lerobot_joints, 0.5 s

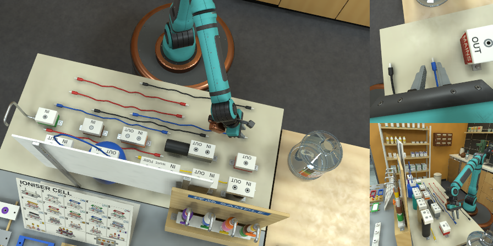R joints -40 3 113 32 55 98, 484 487 834, -12 47 -88, 96 26 1, 27. Base. Camera 1116 418 2494, -32 -10 -94, -43 90 5
{"j1.pos": -40.4, "j2.pos": 2.8, "j3.pos": 113.2, "j4.pos": 32.1, "j5.pos": 54.7, "j6.pos": 98.2, "grip.pos": 24, "forward.pos": 0.0, "left.pos": 0.0, "turn_left.pos": 0.0}

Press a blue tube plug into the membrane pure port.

{"j1.pos": -40.3, "j2.pos": 3.1, "j3.pos": 113.6, "j4.pos": 33.5, "j5.pos": 54.1, "j6.pos": 98.1, "grip.pos": 24, "forward.pos": -0.1, "left.pos": 0.0, "turn_left.pos": 0.0}
